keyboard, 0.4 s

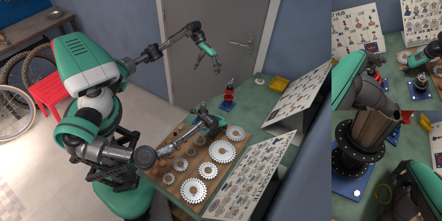R 169 991 728, 1 100 0, 70 0 72, 32, tips 16 14 108, 16 79 109, 6 43 74, -10 41 66, -21 39 59. L 130 724 913, -19 90 -38, -88 1 47, 96, tips 15 12 123, 21 -106 124, 4 -106 125, -13 -107 122, -28 -104 102. Base. Camera 995, -8 74 67, 99 10 0

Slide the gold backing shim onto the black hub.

R> a1 f7 x1 thumb 1 1 -1 index 1 -2 -1
